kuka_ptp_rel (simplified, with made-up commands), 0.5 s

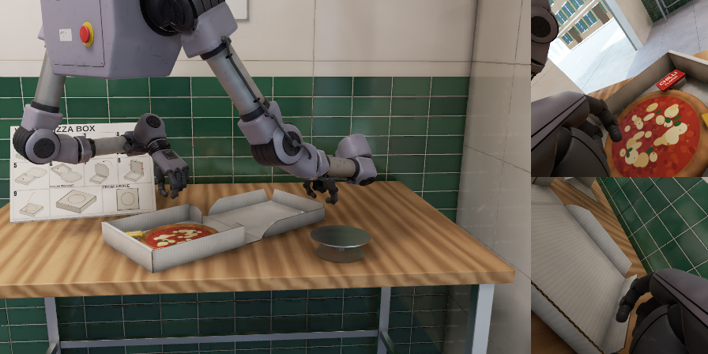R joints 24 13 51 -118 72 69, 557 -178 68, 25 14 -96, 9 98 16, 19, tips 16 23 109, 23 70 110, 5 43 74, -11 40 66, -27 38 60. L joints -22 10 111 -126 92 86, 216 94 94, -2 -14 -99, 13 98 -14, 25, tips 16 -19 109, 23 -75 110, 5 -43 74, -11 -40 66, -27 -38 60. Torso joints 567. Base. Camera -652 -1029 506, 73 64 -24, 66 -75 0

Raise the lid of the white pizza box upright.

R: PTP_REL {A1 0.85, A2 -0.01, A3 -1.09, A4 0.10, A5 -0.25, A6 -0.63}
R: GRIP(19.6)
L: PTP_REL {A1 0.81, A2 -0.30, A3 -0.37, A4 -0.19, A5 0.28, A6 0.05}
L: GRIP(24.9)
SET_base({forward -92.2, left 7.9, turn_left -0.21})
